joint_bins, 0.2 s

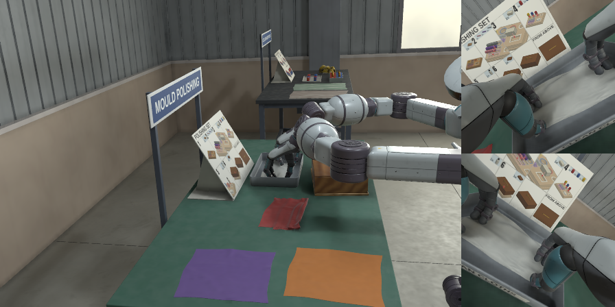R joints 122 68 -85 97 68 -60 35, 829 -436 25, 0 -1 -100, 100 -1 0, 30, tips 21 33 153, 30 83 155, 6 82 154. L joints 127 3 -92 78 56 -79 78, 840 -240 24, 0 -1 -100, -100 2 0, 31, tips 21 -32 153, 30 -84 154, 6 -83 154. Torso joints 291. Base. Camera 628 1549 733, 22 -92 -31, -98 -21 -6

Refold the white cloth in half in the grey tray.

128 128 128 129 127 129 129 47 128 130 128 128 126 128 128 125 128 128 128 128 128 127 128 129 51 128 127 128 128 131 128 128 130 128 128 128 128 128
